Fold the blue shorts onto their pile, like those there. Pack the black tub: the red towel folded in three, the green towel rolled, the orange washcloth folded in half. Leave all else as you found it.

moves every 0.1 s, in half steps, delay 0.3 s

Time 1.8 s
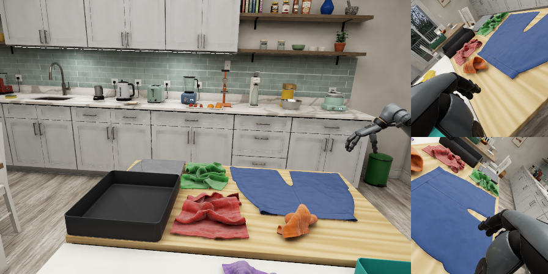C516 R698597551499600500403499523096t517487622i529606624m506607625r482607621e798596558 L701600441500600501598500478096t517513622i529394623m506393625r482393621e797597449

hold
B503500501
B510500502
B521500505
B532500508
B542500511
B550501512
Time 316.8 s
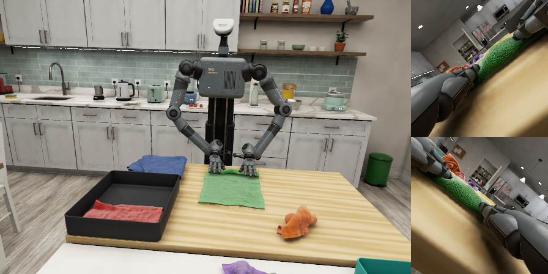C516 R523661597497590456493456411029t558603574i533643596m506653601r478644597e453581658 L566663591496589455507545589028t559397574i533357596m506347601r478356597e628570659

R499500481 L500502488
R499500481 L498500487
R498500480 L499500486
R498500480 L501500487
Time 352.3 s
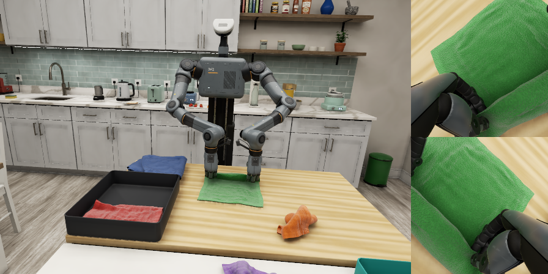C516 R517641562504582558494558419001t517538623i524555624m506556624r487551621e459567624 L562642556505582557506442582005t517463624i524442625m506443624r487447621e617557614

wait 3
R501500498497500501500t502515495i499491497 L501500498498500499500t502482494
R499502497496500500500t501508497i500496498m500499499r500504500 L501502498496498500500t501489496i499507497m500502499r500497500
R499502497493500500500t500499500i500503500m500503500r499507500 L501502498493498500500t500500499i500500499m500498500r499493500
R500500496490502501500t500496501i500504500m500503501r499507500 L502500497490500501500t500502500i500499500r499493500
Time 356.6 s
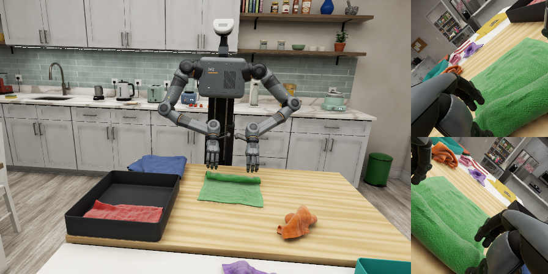C516 R518633571499599486493486401045t517516624i526577624m506578625r485577621e442575648 L563634565499599486507514599045t517484623i526423625m506423625r485422621e636560645

R500506504490500501500t500505500i500498500 L502506501491500499500
R501508503490500501500t500502500m500498500r500498500 L500508500490500501500t500498500i500502500m500502500r500502500
R501510503490500501500t500503500 L500510500490500501500t500496500i500502500
R501512503491500499500t500507499i500496500m500497500r500498500 L502514501490500501500t500498500i500502500r500502500
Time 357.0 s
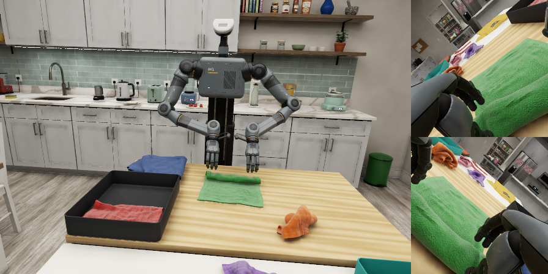C516 R518633571499599483493483402044t517517624i526577624m506577625r485577621e442575649 L563634565499599483507517598044t517483623i526423625m506423625r485423621e635561647

R500514504493500500500t500501500i500499500m500499500 L502514501493502500500t500497500i500503500m500502500
R501514503t500499500i500499500m500499500 L502514501496502500500t500501500i500501500m500501500
R499516502497500501500 L500514500497500501500t500501500r500501500
R500516500 L500516500t500501500
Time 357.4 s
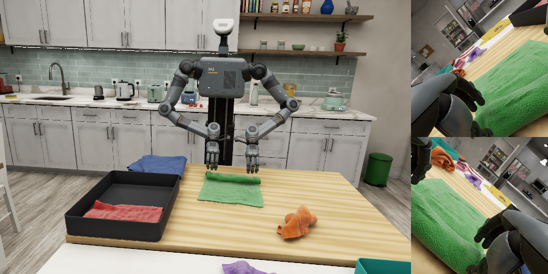C516 R518636572498597476493476403035t517522623i526574624m506574625r485575621e443576651 L564637565499597476507524597039t517480623i526425625m506425625r485425621e634563649

R500518500 L500518500
R500518500t500499500 L498520499
R500520500 L498520499
R500518500e504500493 L501518498
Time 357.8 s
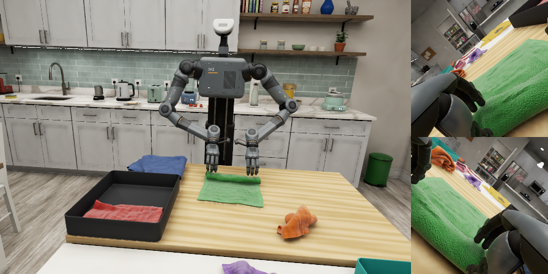C516 R518639572498597474493474404037t517520623i526574624m506574625r485575621e444576651 L564640565498597475507525596039t517481623i526426625m506426625r485426621e633565650

R500514500 L501514498
R499510497 L500510500
R500506500
hold
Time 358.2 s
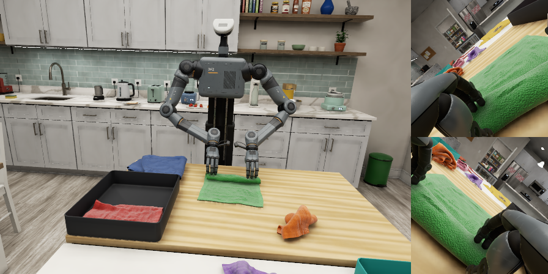C516 R518643572498597474493474404038t517520623i526574624m506574625r485575621e445577650 L564644565498597475507525597039t517481623i526426625m506426625r485426621e631566650

hold
L500500500
R500502500 L499502497
R501504498 L499504497
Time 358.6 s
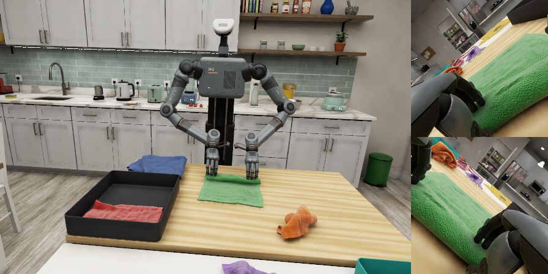C516 R518644572498597474493474404038t517519623i526574624m506574625r485575621e445577650 L564645565498597475507525596039t517481623i526426625m506426625r485426621e631567650

R501504498 L500504500
R498504499 L500504500
R498504499 L500504500
R498504499t500501500m500499500r500495500 L499504497t500499500i500501500m500501500r500504500
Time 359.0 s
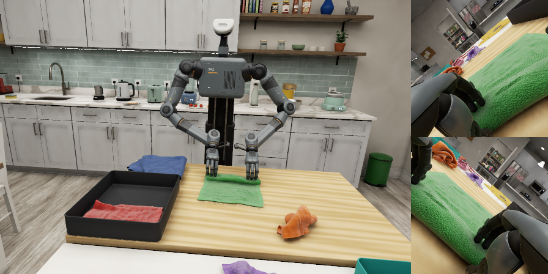C516 R518645571498597474493474404038t517519623i526574624m506574625r485575621e445577650 L563646565498597475507525596039t517481623i526426625m506426625r485426621e630567650

R501504498t500507499i500497499m500498499r501494500 Lt501493499i500504499m500503499r501506500
R499504497t500502500i500499500m500499500r500497500 L501504498t500498500i500501500m500501500r500503500
R499504497t500507499i500496500m500498500r500497500 L501504498t501492499i500505499m500503499r500504500
Rt501512497i499493499m500496499 Lt501487498i499508499m500505499
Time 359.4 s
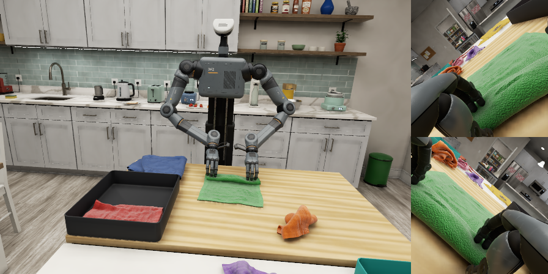C516 R518645571498597474493474404036t517521623i526573624m506573624r485571621e446577650 L563646564498597475507525596036t517479623i526427625m506427625r485429621e630567650

Rt501516496i499491498m500494499r500497500 Lt501484496i499510498m500506499r500503500
R500502500t501513497i499491498m500494499r500497500 L500502500t501487497i499509498m500506499r500503500
R500504500r500497500 L500504500t500495499i500505499r500504500
Rt500502500i500497500m500497500r500497500 Lt500502501i500502500m500502500r500504500
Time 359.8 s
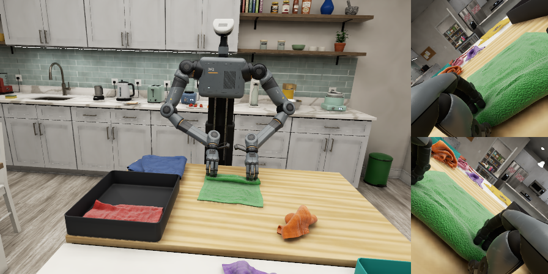C516 R518646571498597474493474404023t517530622i526569624m506571624r485568621e446577650 L563647564498597475507525596022t518469622i525432624m506430624r486432621e630567650

Rt500498501r500497500 Lt499504502i500501501r500504500
Rt499497501i500499500r500497500 L500504500500500500500t499505502i500500501m500501501
R500506500t499496501m500498500 Lr500503500
Ri500500501 Lt500502500
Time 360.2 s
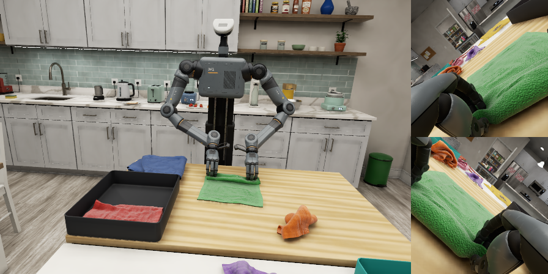C516 R518645571498597474493474404016t518535621i525565623m506568624r486565621e446577650 L563647564498597475507526596015t518466622i525436624m506434624r486436621e630567650

R498504499t499497501i500501501m500500501r500501500 L499502497t500503500i500498500m500499500r500499499
Rt500496501i500502501r500504500 L499504497t500504500i500497500m500498500r500495499
Rt500496501m500501500r500504500 Lt500504501i500496501r499494500
Rt500501500i500500501m500499500r500498500 Lt500499500i500500501m500500501r500502500
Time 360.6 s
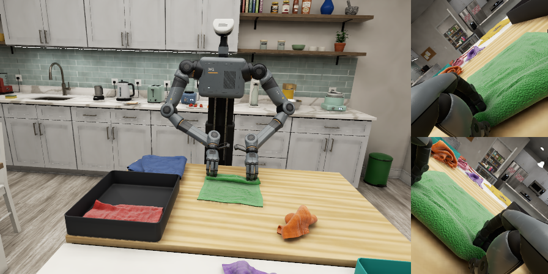C516 R518646571498597474493474404020t517530622i525565624m506567624r486564621e446577650 L563647564498597474507526596019t517470623i525436624m506434624r486438621e629567650

R499504497t500508499i500497500m500498500r500495500 Lt501492499i500503500m500502500r500505500
Rt501514497i499494498m500496499 L500504496t501486497i499507498m500504499
Rt501514497i499493498m500496499 Lt501488497r500503500
Rt501514496i499492498m500495499r500498500 Lt501488496i499508498m500504499r500503500
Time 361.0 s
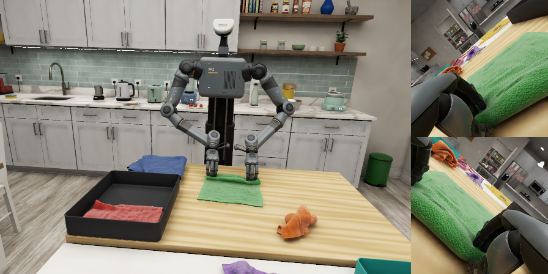C516 R518646571498597474493474404021t517528623i525565625m506567624r486564621e446577650 L563647564498597474507526596020t517471623i525435625m506434624r486436621e629568650

R498504499i499492498m500495499 Lm500504499
Rt501511496i499491497m500494498r500498500 Lt501490497
Rt501511496i499490497r500497500 L501504498i499507498m500505499
R498506499 Lt500491497r500502500
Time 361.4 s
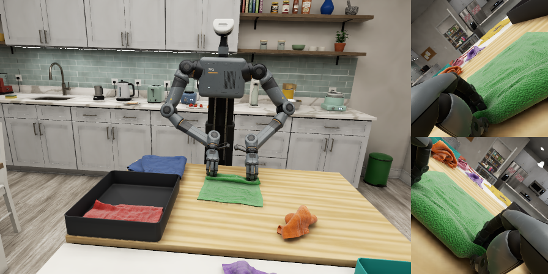C516 R518645570498596474493474404012t518537622i525563624m506565624r486561621e446577650 L563647563498597474507526596008t518462621i525439624m506436624r486439621e629568649

Lt500491497m500505499
R498504499 L501504498i499507498r500502500
R499504497 Lt500490497
L499504497m500505499r500502499
Rm500495499 Li499508498r500502499
Lm500506498r500503499
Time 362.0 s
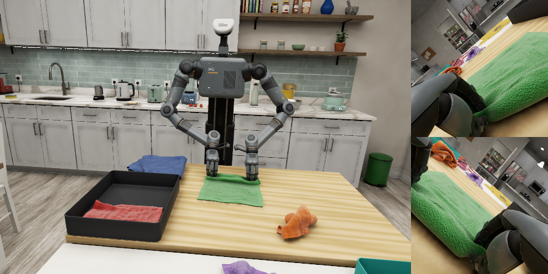C516 R518645570498597474493474404011t518537622i525563624m506565624r486560622e446577649 L563647563498597474507526596007t518461621i525440624m506437624r486440622e629568649

Rt500511496 Lt500489496
L501506498i499508497m500506498
Lr500502500
L501504498
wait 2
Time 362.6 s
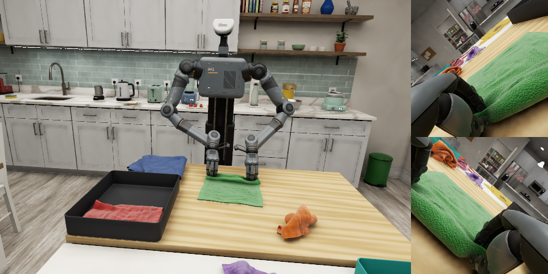C516 R518645570498597474493474404010t518537622i525563624m506564624r486559622e446577649 L563647563498597474507526596006t518462622i525441624m506438624r487443621e629568649

R498498496505500499500 L501500498504500500500
R499492495510500499500 L500492496510500499500
R498488492515500497500 L501486494515500497500
R499484490520500498500t501512496m500495498 L501484491519500499500t501488496m500506498
R499482490520500498500 L499482490519500499500
R500480488519500499500 L499482490520500498500
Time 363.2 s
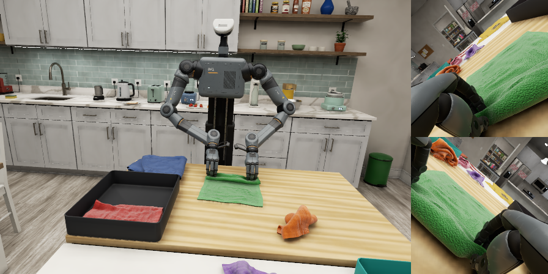C516 R517644569499598480493480402010t518537622i525562624m506564624r486559622e446576648 L563645562499598480507520598006t518462622i525441624m506438624r487443621e630566647

R498482487519500499500r500499499 L500484488520500498500r500501500
R500484484519500499500m500496499 L499484486520500498500
R500488484522500499500 L498486483520498498500
R499490481520500498500m500496499 L498490483520498498500e497480457
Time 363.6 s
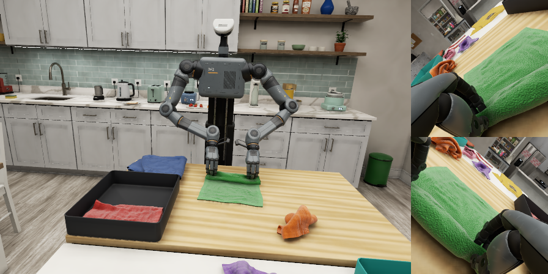C516 R517641568500600493493493401009t518537622i525562624m506563624r486559621e445575646 L563642561499600493508507599005t518462622i525441624m506439624r487443621e631564642

R498492480519500499500i499491498 L498492483522500499500e495480458
R498494480519500499500m500496499 L499492481520500498500t500487495e493484461
R498494480520500498500t501513496r500499500 L499494481520500498500
R497494477520500498500i499491497m500495499 L499494481520500498500
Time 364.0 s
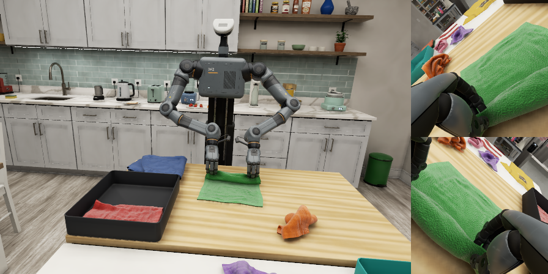C516 R517638564501600509493510401009t518537622i525562624m506562624r486558621e447573639 L563640558501600509507491599005t519462622i525441624m506439624r487444621e631559632

R497494477519500499500i499490497 L499494478519500499500
R497494477519500499500t501514495r500499500 L499494478519500499500i499508498
R499496478519500499500m500495498r500498500 L499496478520500498500
R497500477519500499500t501515495 L497498477520500498500r500501500
